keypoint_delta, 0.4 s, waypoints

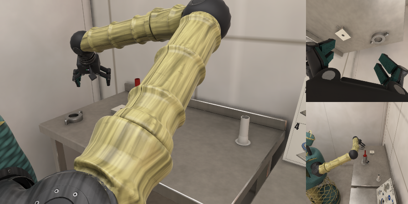R -262 326 1091, -4 80 60, -100 -1 -6, 112. Base. Camera 545, -1 36 93, 100 3 0

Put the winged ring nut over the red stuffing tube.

R381597556488481528490483511
